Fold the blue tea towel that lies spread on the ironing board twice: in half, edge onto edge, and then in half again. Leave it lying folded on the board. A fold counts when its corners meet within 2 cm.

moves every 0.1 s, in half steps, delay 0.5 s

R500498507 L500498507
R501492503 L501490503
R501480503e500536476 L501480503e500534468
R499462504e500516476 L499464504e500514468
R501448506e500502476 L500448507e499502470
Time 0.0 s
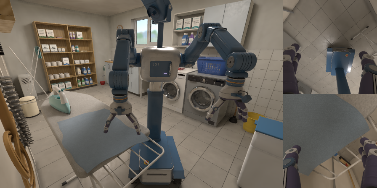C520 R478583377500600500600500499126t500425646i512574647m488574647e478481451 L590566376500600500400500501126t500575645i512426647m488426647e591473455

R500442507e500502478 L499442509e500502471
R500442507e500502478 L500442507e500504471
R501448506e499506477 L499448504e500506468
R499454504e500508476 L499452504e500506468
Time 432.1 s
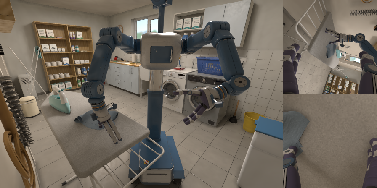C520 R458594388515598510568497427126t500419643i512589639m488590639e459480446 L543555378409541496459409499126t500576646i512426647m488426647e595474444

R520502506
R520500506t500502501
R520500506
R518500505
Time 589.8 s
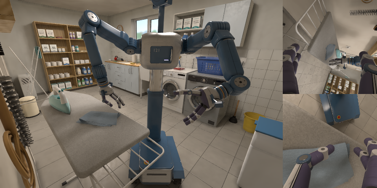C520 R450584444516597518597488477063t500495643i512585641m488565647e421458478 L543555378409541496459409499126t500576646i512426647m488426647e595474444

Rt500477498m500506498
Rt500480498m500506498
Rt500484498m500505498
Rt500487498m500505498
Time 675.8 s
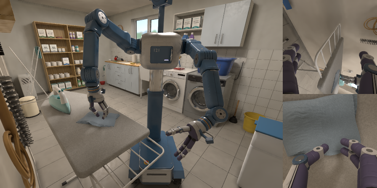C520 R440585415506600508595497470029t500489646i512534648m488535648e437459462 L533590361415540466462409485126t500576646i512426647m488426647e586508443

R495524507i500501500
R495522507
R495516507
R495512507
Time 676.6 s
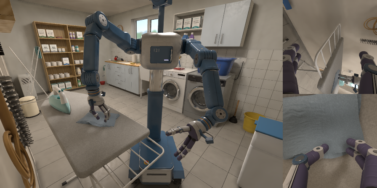C520 R439590415505599508595497470038t500489646i512544647m488544647e439463459 L533590360415540466462409485126t500576646i512426647m488426647e586508443

hold
hold
Ri500486500m500486500
hold
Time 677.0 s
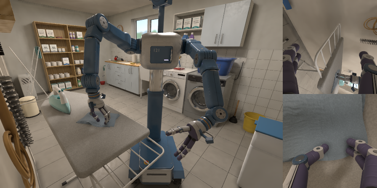C520 R439593415506600508595497470038t500489646i512544647m488544647e439465458 L533589361415540466462409485126t500576646i512426647m488426647e586508443

Ri500486500m500486500
R494502508i500491500m500488500
hold
hold
hold
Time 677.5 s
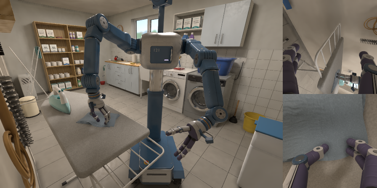C520 R439593415506600508595497470034t500489646i512539647m488540647e439465458 L533590361415540466463409485126t500576646i512426647m488426647e586508443

hold
hold
R494496508
R494488508
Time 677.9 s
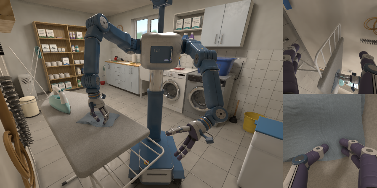C520 R440593415506600508595497470024t500489646i512527647m488532647e439465458 L533590361415540466463408485126t500576646i512426647m488426647e586508443

R494482508
R494478508
R496478509
R496480509
R494486508
R494492508
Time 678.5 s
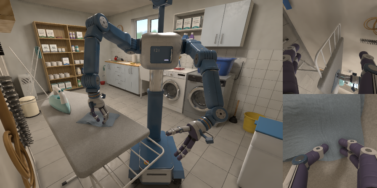C520 R439592414506600508595497470021t500489646i512527647m488528647e439464459 L533590361415540466462409485126t500576646i512426647m488426647e586508443

hold
hold
hold
Ri500515501m500514501
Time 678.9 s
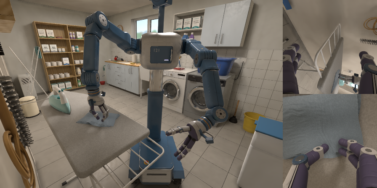C520 R439588415506600508595497470021t500489646i512527647m488526647e438461461 L533589361415540466463408485126t500576646i512426647m488426647e586508443

Ri500516501m500516501
Ri500516501m500516501
Ri500514499m500514499
Ri500510499m500511499
hold
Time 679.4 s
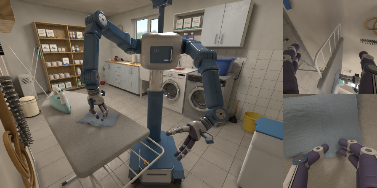C520 R439588415506600508595497470023t500489646i512529647m488528647e438461461 L533590361415540466463409485126t500576646i512426647m488426647e586508443

Rm500504499
hold
hold
R496498509502512501500
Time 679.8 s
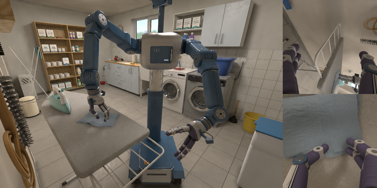C520 R439588415506600508595497470041t500489646i512547648m488547648e438461461 L533590361415540466462409485126t500576646i512426647m488426647e586508443

R497502512502524501500
R495506514503528499500
R494508515503526499500
R495510511502518501500
R496512509
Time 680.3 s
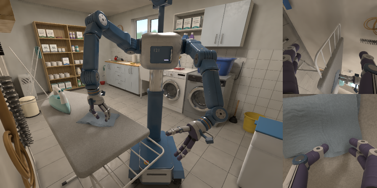C520 R439588415506600508595497469045t500489646i512550647m488551647e438461461 L533590361415540466462409485126t500576646i512426647m488426647e586508443

R495514507
R495512507
R496506509
R496502509500502500500
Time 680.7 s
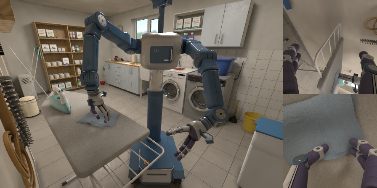C520 R439590416508599509588497452045t500489646i512550647m488551647e437463461 L533590361415540466462409485126t500576646i512426647m488426647e586508443

hold
hold
hold
Ri500483500m500484500
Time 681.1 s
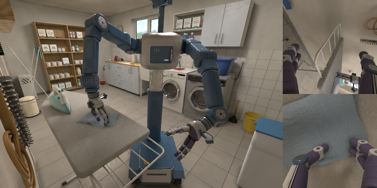C520 R439593416508599509587498451045t500489646i512550647m488551647e438465459 L533589361415540466463409485126t500576646i512426647m488426647e586508443

hold
Ri500484500m500484500
Ri500486499m500486500
Ri500487499m500487500
Ri500489499m500487500
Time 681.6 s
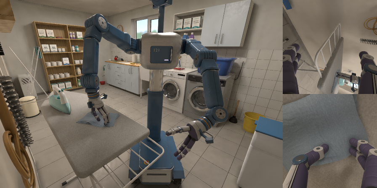C520 R439593416508599508587497451044t500489645i512550647m488551647e437465459 L533590361415540466463409485126t500576646i512426647m488426647e586508443

Ri500493500m500487500
Rm500487500
Rm500488499
R493502510
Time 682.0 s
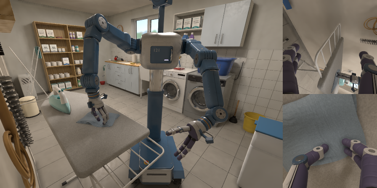C520 R439593416508599508587497451028t500489646i512530647m488538647e437465459 L533590361415540466463408485126t500576646i512426647m488426647e586508443

hold
hold
hold
hold
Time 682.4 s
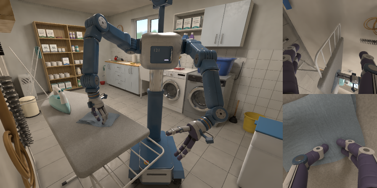C520 R440593416508599508587496451021t500489646i512522647m488531648e437465459 L533590361415540466463408485126t500576646i512426647m488426647e586508443

hold
R493500510
hold
R493498510
hold
R494496508
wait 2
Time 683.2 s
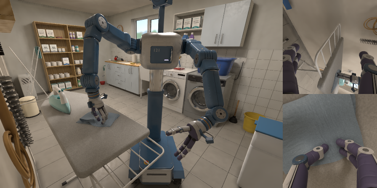C520 R440592416508599508587497451018t500489646i512521647m488527647e437465460 L533590361415540466463408485126t500576646i512426647m488426647e586508443

R494496508
R494494508
hold
R496494509
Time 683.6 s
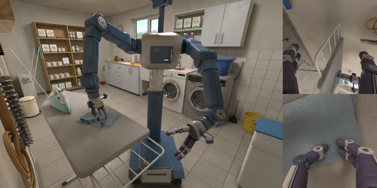C520 R439592416508599508587497451017t500489646i512521647m488525647e437465460 L533590361415540466463408485126t500576646i512426647m488426647e586508443

R496492509
R497490508
R495490507
R494490508
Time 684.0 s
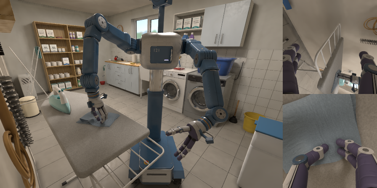C520 R439592416508599508587497451016t500489646i512521647m488522647e437465460 L533589361415540466463408485126t500576646i512426647m488426647e586508443

R494488508
R496486509
R496482509
R496478509
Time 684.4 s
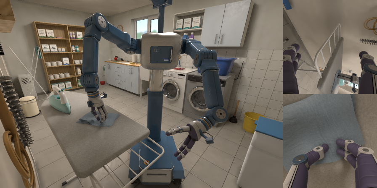C520 R439591416508599508587497451016t500489646i512521647m488522646e437464460 L533590361415540466463409485126t500576646i512426647m488426647e586508443

R496478509
R496482509
R494488508
hold
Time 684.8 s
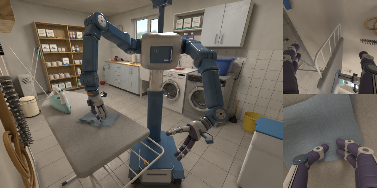C520 R439589416508599508587497451016t500489646i512521647m488522646e436462461 L533590361415540466462409485126t500576646i512426647m488426647e586508443

hold
hold
R496472509
R496452509
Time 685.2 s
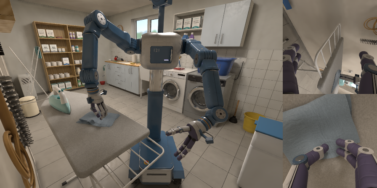C520 R439586416508599508587497451016t500489646i512521647m488522646e436460463 L533590361415540466463409485126t500576646i512426647m488426647e586508443

R496458509
hold
hold
hold
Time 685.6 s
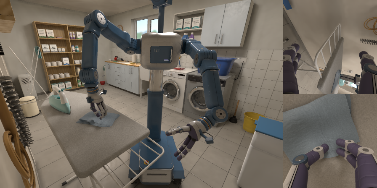C520 R439584416508599508587497451016t500489646i512521647m488522646e435459464 L533590360415540466462409485126t500576646i512426647m488426647e586508443

hold
hold
Rt500488500i500513501m500513501
Rt500483502i500517502m500517502
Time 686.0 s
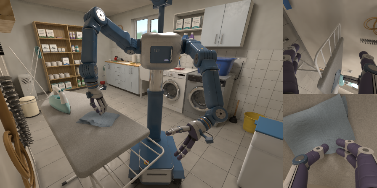C520 R439579416508599508587497451016t500489646i512521647m488522646e434456466 L533589361415540466463408485126t500576646i512426647m488426647e586508443

Rt500478504i500518502m500517502
Rt500478503i500518501m500518501
Rt500478501i500518500m500518500
Rt500477499i500518499m500518499
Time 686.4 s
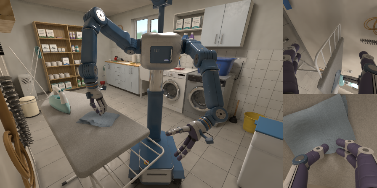C520 R439580416508599508587497451019t500487646i512523647m488523647e434456466 L533590361415540466463409485126t500576646i512426647m488426647e586508443

Rt500481499i500518498m500518498
Rt500486499i500518497m500518497
Rt500490499i500517496m500516496
Rt500491499i500514496m500513496
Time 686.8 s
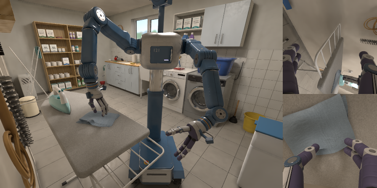C520 R439580416508599508587497451068t500461649i512545649m488545649e434456466 L533590361415540466462409485126t500576646i512426647m488426647e586508443

Rt500492499i500511497m500510497
Rt500493499i500508498m500507498
R493496507502502501500t500493498i500507498m500506499
R477500491503512499500t500493498i500507498m500505499
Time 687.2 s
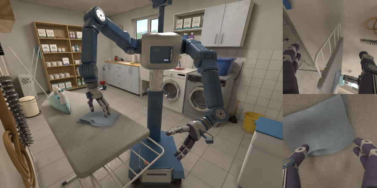C520 R439580416508599508587497451108t500441648i512566647m488566646e434456466 L533590361415540466462409485126t500576646i512426647m488426647e586508443

R459506475504524498500t500492498i500506498m500505499
R446510466505530496500t500492497i500506497m500505498
R446508466503530495500t500492497i500506497m500506498
R446508466502530497500i500506497m500505498
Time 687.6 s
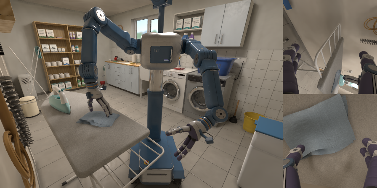C520 R439580416508599509587497451126t500432647i512578643m488577643e435456466 L533590361415540466462409485126t500576646i512426647m488426647e586508443

R451506469504528498500m500505498
R468502483503518499500m500504498
hold
hold
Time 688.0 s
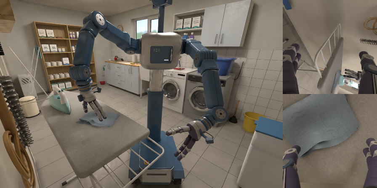C520 R430582408513599510576496435126t500423644i512586640m488583641e434464463 L533590360415540465462409485126t500576646i512426647m488426647e586508443

hold
R498508511
R497520512
R495524511
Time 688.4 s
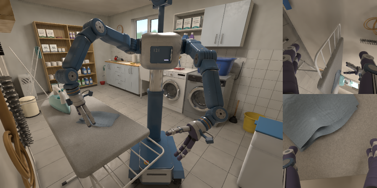C520 R424583403516598510567496426126t500419643i512590638m488589639e434470460 L533590360415540465462409485126t500576646i512426647m488426647e586508443

R493518510
R492514512
R489512512
R488508511
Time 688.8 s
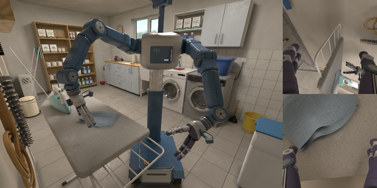C520 R424585403516598509567496426126t500419643i512590638m488589639e434471459 L533589361415540466463408485126t500576646i512426647m488426647e586508443

R489508509
R490506508
R490504508
R492504509
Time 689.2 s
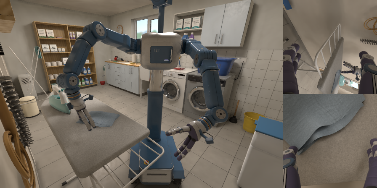C520 R423589404516598510568496426126t500419643i512590638m488589639e434474458 L533590361415540466462409485126t500576646i512426647m488426647e586508443

R493504510
R493504510
R492502509
hold
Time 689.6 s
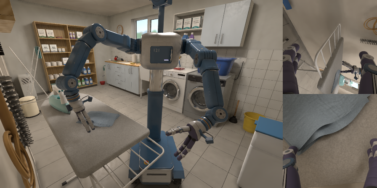C520 R422591404516598509568496426126t500419643i512590638m488589639e434477458 L533590361415540466462409485126t500576646i512426647m488426647e586508443

hold
hold
hold
hold
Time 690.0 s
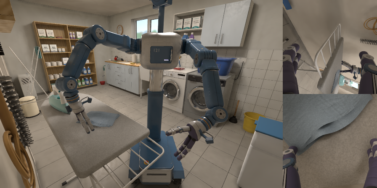C520 R421593404516598510568496426126t500419643i512590638m488589639e434478457 L533590361415540466462409485126t500576646i512426647m488426647e586508443

hold
R497494508
R497490508
R496490509
R496490509
R496490509
R497490508
R497492508
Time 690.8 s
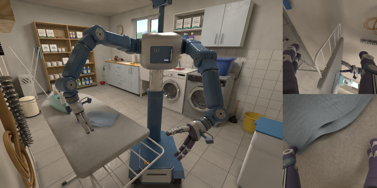C520 R421593404516598509568496426126t500419643i512590638m488589639e434478458 L533590361415540466462409485126t500576646i512426647m488426647e586508443

R499490509
R498488511
R496488509
R496486509
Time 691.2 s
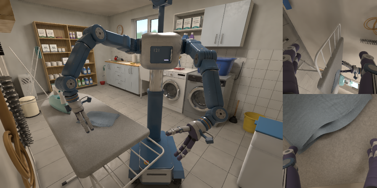C520 R421592404516598509568496426126t500419643i512590638m488589639e433477458 L533590361415540466462409485126t500576646i512426647m488426647e586508443

R497484508
R497480508
R498476511
R498472511
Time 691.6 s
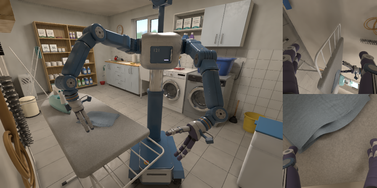C520 R421590404516598509568496426126t500419643i512590638m488589639e433476458 L533590361415540466463409485126t500576646i512426647m488426647e586508443

R496474509
R496476509
hold
hold
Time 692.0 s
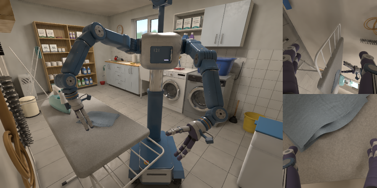C520 R421588404516598509568496426126t500419643i512590638m488589639e433474460 L533590361415540466462409485126t500576646i512426647m488426647e586508443

hold
hold
R502508508
R506520509
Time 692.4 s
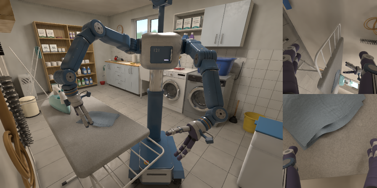C520 R421583404516598509568496426126t500419643i512590638m488589639e432471461 L533590361415540466463409485126t500576646i512426647m488426647e586508443

R507526507
R505522506
R504516508
R502512508
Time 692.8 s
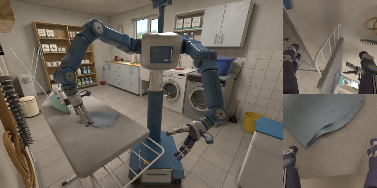C520 R421584404516598509568496426126t500419643i512590638m488589639e432471461 L533590361415540466462409485126t500576646i512426647m488426647e586508443

R499510509
R498510511
R497508508
R497506508
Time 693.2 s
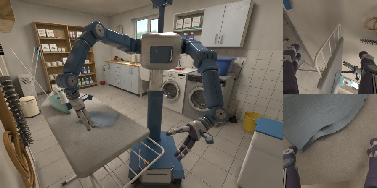C520 R423590404516598510568496426126t500419643i512590638m488589639e434475458 L533590360415540466462409485126t500576646i512426647m488426647e586508443

R497502508
hold
hold
R494496508
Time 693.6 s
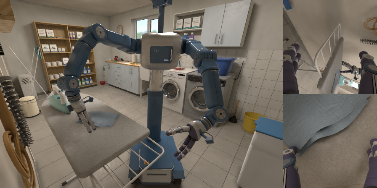C520 R423592404516598509568496426126t500419643i512590638m488589639e435477457 L533590361415540466462409485126t500576646i512426647m488426647e586508443

R492498509
R492498509
R492496509
R490496508
R490496508
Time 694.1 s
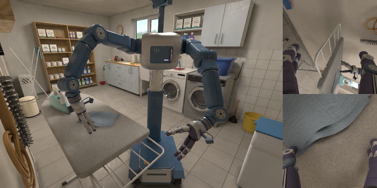C520 R423593404516598510568496426126t500419643i512590638m488589639e435477457 L533590361415540466463409485126t500576646i512426647m488426647e586508443

R492496509
R492496509
hold
hold
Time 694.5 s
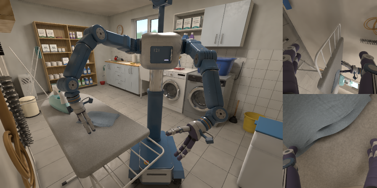C520 R422593404516598510568497426126t500419643i512590638m488589639e434478457 L533590361415540466463409485126t500576646i512426647m488426647e586508443

hold
R496494509
R496492509
R497490508
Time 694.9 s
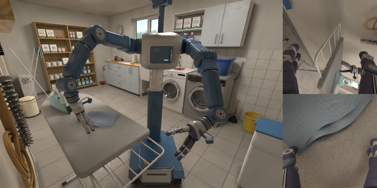C520 R421593404516598510568496426126t500419643i512590638m488589639e434478457 L533590361415540466463409485126t500576646i512426647m488426647e586508443

R497490508
R497490508
hold
R496492509
R496490509
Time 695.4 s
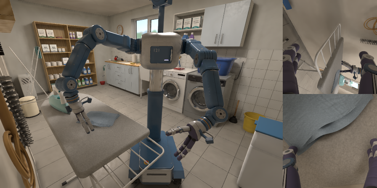C520 R421593404516598509568496426126t500419643i512590638m488589639e434478458 L533590361415540466462409485126t500576646i512426647m488426647e586508443

R499490509
R499490509
R497488508
R496484509
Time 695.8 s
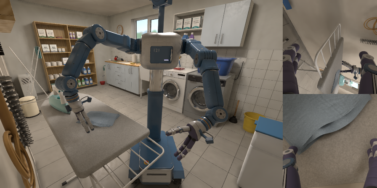C520 R421592404516598509568496426126t500419643i512590638m488589639e434477458 L533590361415540466463409485126t500576646i512426647m488426647e586508443

R496482509
R496480509
R496476509
R499474509
